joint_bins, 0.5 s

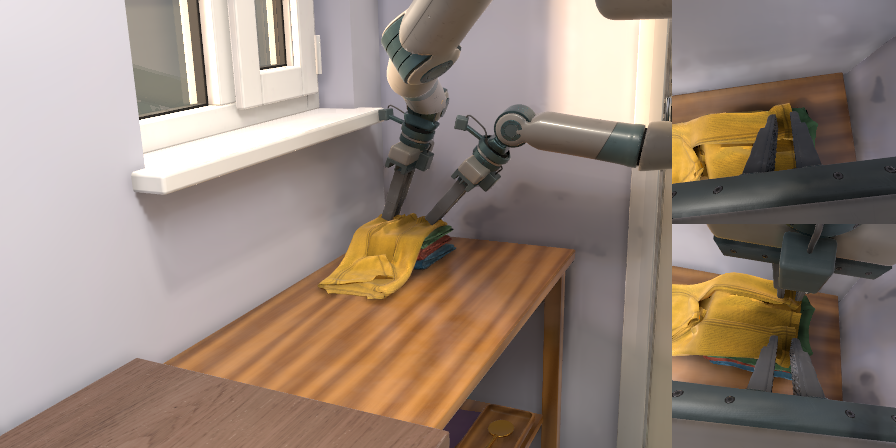R joints 3 12 -20 101 7 -58 5, 602 -148 862, 64 18 -75, 30 -95 3, 19. L joints 55 -13 -87 39 -142 65 -98, 699 -118 861, 35 8 -93, 30 -95 3, 20. Torso joints 943. Base. Camera -388 1035 1285, 71 -65 -27, -68 -73 -5

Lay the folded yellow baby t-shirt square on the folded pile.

129 130 129 128 130 128 127 60 129 125 128 122 128 127 126 55 128 128 128 128
